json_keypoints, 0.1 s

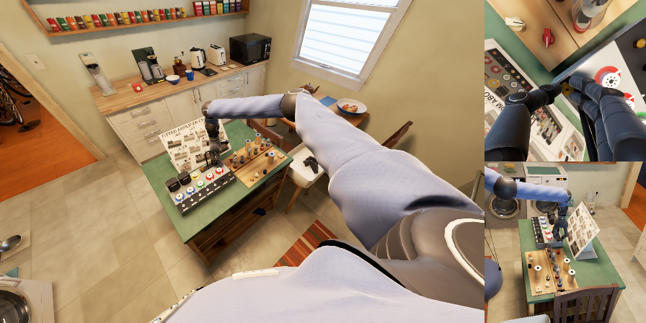R 889 -71 928, 0 0 -100, -96 29 0, 11, tips 0 -17 176, 15 16 178, -15 17 178. Base. Head -17 49. Camera 150 -12 1737, 62 -20 -76, -29 -96 1
{"arm": {"points": [888.9, -70.2, 1047.7, 903.5, -75.3, 927.7, 874.0, -66.3, 927.7], "thumb": [0.0, -16.9, 176.2], "index": [15.2, 16.1, 178.0], "middle": [-15.2, 16.9, 177.8]}, "base": [0.0, 0.0, 0.000], "head": [-0.294, 0.847]}

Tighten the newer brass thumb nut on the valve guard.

{"arm": {"points": [889.2, -69.8, 1048.0, 903.0, -74.4, 928.0, 874.9, -66.3, 928.0], "thumb": [0.0, -17.9, 176.2], "index": [15.2, 17.1, 178.0], "middle": [-15.2, 17.9, 177.8]}, "base": [0.1, 0.1, 0.000]}
